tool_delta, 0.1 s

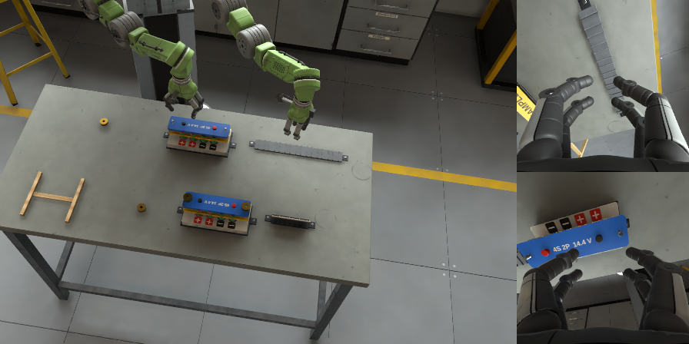R -171 1405 1145, 0 100 0, -93 0 36, 67, tips 18 -42 146, 18 41 146, -18 41 146, -18 -42 147. L 224 1402 1069, 0 100 0, 49 0 87, 28, tips 18 22 146, 18 -22 146, -18 -22 147, -18 22 146. Base. Camera 1548, 5 84 53, 100 -6 0

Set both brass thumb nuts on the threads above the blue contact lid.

R500500500500500500501t500499500i500500500m500500500r500499500 L500499500500500500500t500500500i500500500m500499500r500501500 B502506459
